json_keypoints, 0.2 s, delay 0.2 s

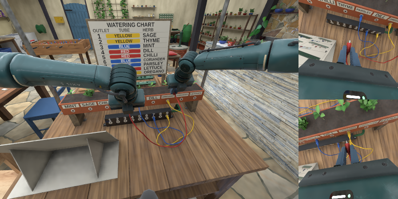R 635 -129 262, 48 8 -88, 17 -99 1, 13. L 478 80 273, 49 9 -87, 17 -99 -1, 13. Base. Head 0 35. Camera 117 0 579, 82 0 -58, 0 -100 0
{"right": {"points": [577.7, -138.3, 366.9, 632.0, -112.8, 261.7, 637.7, -145.6, 261.9]}, "left": {"points": [418.8, 69.4, 376.9, 480.6, 64.4, 272.9, 475.1, 96.4, 273.2]}, "base": [0.0, 0.0, 0.000], "head": [-0.002, 0.618]}

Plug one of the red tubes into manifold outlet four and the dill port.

{"right": {"points": [581.1, -138.2, 356.2, 636.5, -119.1, 251.0, 639.9, -139.1, 251.1]}, "left": {"points": [422.6, 69.1, 372.2, 483.4, 70.0, 268.2, 480.0, 90.0, 268.4]}}
